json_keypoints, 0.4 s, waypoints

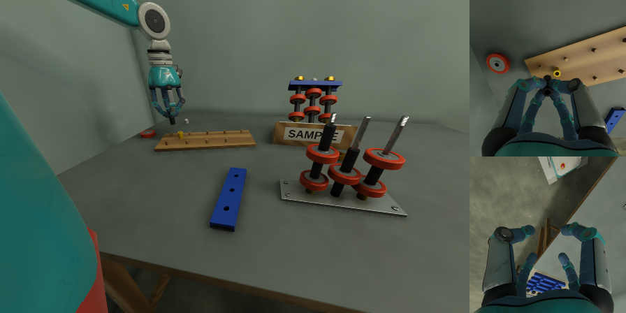R 355 -284 218, 0 0 -100, 94 33 0, 57, tips 0 -35 123, 35 0 123, 0 35 123, -35 0 123. L 354 543 90, 0 0 -100, 98 -21 0, 9, tips 0 12 122, 12 0 122, 0 -11 122, -11 0 123. Base. Head 44 30. Camera 141 63 215, 62 60 -50, 69 -72 0
{"right": {"points": [355.0, -284.2, 338.4, 318.4, -297.2, 218.5, 390.9, -271.8, 218.3], "thumb": [0.0, -35.0, 122.7], "index": [35.4, 0.0, 122.8], "middle": [0.0, 35.3, 122.8], "ring": [-35.2, 0.0, 122.8]}, "left": {"points": [354.4, 542.4, 209.9, 368.6, 539.4, 89.9, 339.9, 545.7, 89.9], "thumb": [0.0, 11.5, 122.1], "index": [12.0, 0.0, 122.2], "middle": [0.0, -11.3, 122.2], "ring": [-10.7, 0.0, 122.6]}, "base": [0.0, 0.0, 0.000], "head": [0.767, 0.521]}

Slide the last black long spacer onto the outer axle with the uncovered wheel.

{"right": {"points": [355.3, -284.3, 338.3, 318.6, -297.3, 218.4, 391.2, -271.9, 218.1], "thumb": [0.0, -35.1, 122.6], "index": [35.0, 0.0, 122.7], "middle": [0.0, 35.3, 122.7], "ring": [-35.3, 0.0, 122.7]}, "left": {"points": [375.6, 440.2, 253.4, 384.8, 438.2, 133.3, 365.3, 442.4, 133.4], "thumb": [0.0, 0.3, 115.2], "index": [-5.1, 0.0, 111.3], "middle": [0.0, 5.7, 112.2], "ring": [7.0, 0.0, 111.1]}}
